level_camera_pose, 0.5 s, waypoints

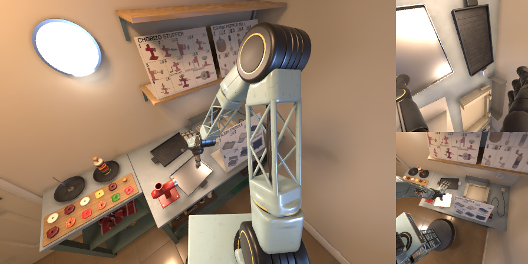R -47 781 588, -31 86 42, -34 -51 79, 152, tips 0 -120 156, 30 119 160, 0 119 160, -30 119 160. Base. Camera 944, 0 72 69, 100 0 0
R488695397469586542466449579152t500500500i500500500m500500500r500500500 B500500500

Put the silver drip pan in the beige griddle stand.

R497719381499600501428499569152
